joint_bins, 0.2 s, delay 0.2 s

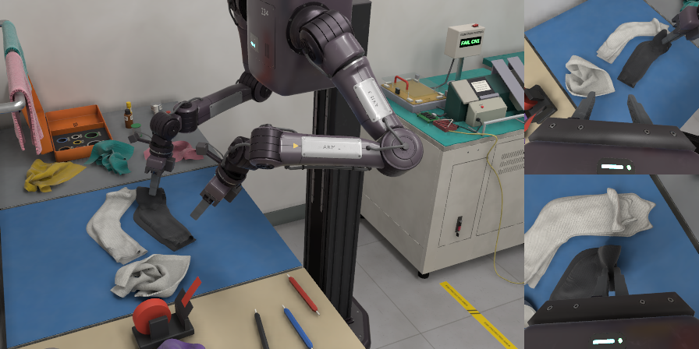R joints -12 10 -18 104 -2 -75 55, 422 -147 834, 26 0 -97, -51 -85 -14, 9. L joints -23 44 4 128 -61 -30 50, 381 192 964, 41 -41 -81, -71 -71 0, 59. Torso joints 853. Base. Camera 734 1333 1744, -36 -79 -50, -91 41 -1

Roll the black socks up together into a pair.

151 133 103 114 133 105 137 17 128 128 128 128 128 128 128 137 128 128 128 128
